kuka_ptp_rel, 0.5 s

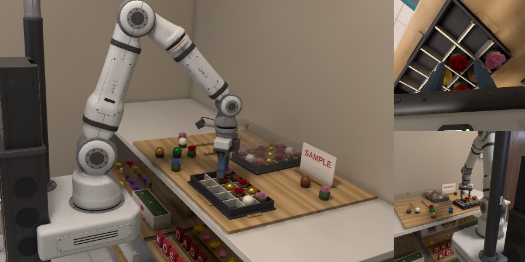R joints 15 10 126 0 43 30, 438 -102 855, 1 0 -100, 71 71 1, 50. Torso joints 362. Base. Camera -265 -1177 1404, 46 83 -31, 88 -47 6

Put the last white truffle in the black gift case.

PTP_REL {A1 -13.07, A2 -1.47, A3 -0.54, A4 -0.21, A5 2.07, A6 16.86}
